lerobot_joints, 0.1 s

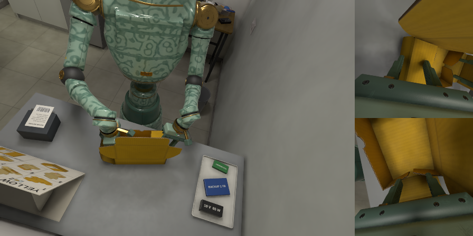R joints 42 17 -40 84 86 -122 -6, 486 -125 76, 1 15 -99, 100 -7 0, 56. L joints 25 2 -17 93 62 -110 59, 500 84 81, 26 -39 -88, -3 -92 40, 46. Torso joints 435. Base. Camera 884 -56 901, -54 21 -82, 10 98 19
{"right_j1.pos": 41.9, "right_j2.pos": 17.0, "right_j3.pos": -40.2, "right_j4.pos": 83.9, "right_j5.pos": 85.7, "right_j6.pos": -122.3, "right_j7.pos": -5.6, "right_grip.pos": 51, "left_j1.pos": 25.2, "left_j2.pos": 2.5, "left_j3.pos": -16.6, "left_j4.pos": 93.0, "left_j5.pos": 61.7, "left_j6.pos": -110.3, "left_j7.pos": 59.2, "left_grip.pos": 42, "t1.pos": 435.1, "forward.pos": 0.0, "left.pos": 0.0, "turn_left.pos": 0.0}

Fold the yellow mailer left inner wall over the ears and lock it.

{"right_j1.pos": 41.8, "right_j2.pos": 16.6, "right_j3.pos": -40.4, "right_j4.pos": 82.4, "right_j5.pos": 85.0, "right_j6.pos": -121.7, "right_j7.pos": -6.5, "right_grip.pos": 51, "left_j1.pos": 23.4, "left_j2.pos": 2.1, "left_j3.pos": -23.6, "left_j4.pos": 94.1, "left_j5.pos": 46.5, "left_j6.pos": -104.1, "left_j7.pos": 59.5, "left_grip.pos": 42, "t1.pos": 434.7, "forward.pos": 0.0, "left.pos": 0.1, "turn_left.pos": 0.0}
